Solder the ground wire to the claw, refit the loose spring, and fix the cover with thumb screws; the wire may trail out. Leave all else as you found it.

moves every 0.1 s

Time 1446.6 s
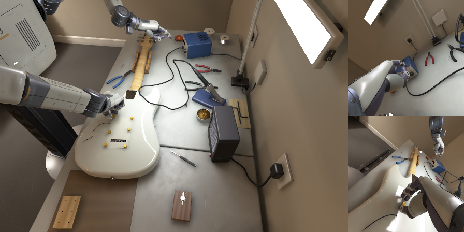C552 R438659376500600504515496599015t516523625i524556626m506552626r490540565l478539559e410547309 L482645485536593509410537479000t533422594i529390621m505460564r490463559l478463554e400573538

R500501502500497499500t500507499i500498499m500499499
R500501502500497499500t500512498i499498498m500498498r500500499l501500499
Rt500517496i499497498m500496497r500500497l501500497
Rt500518496m500496498
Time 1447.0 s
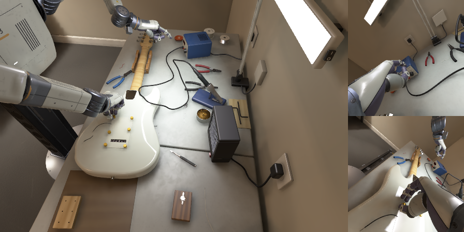C552 R438659377501600504512496599010t516525625i523551624m506549624r490540564l479539558e411547309 L482645484536593509410537479000t533422594i529390621m505460564r490463559l478463554e400573538

Rr500500497l501500497
Rr500500497
Rt498512497i500498500m500498500l501501498
Rt497507498i500497499r500501497l500500498
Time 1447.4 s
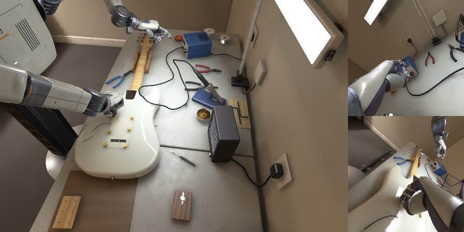C552 R437659377501600504512496599000t519538622i523550624m506546623r490540561l479540555e411547309 L482645485536593509410537479000t533422594i529390621m505460564r490463559l478463554e400573538

Rl500500498
Rt497506499i499496499l500500498
R502500500500499500500t497504499i499498500m500502500l500500499
R502499501500498500500t496498501i500505501m500509502r500500502l500500503
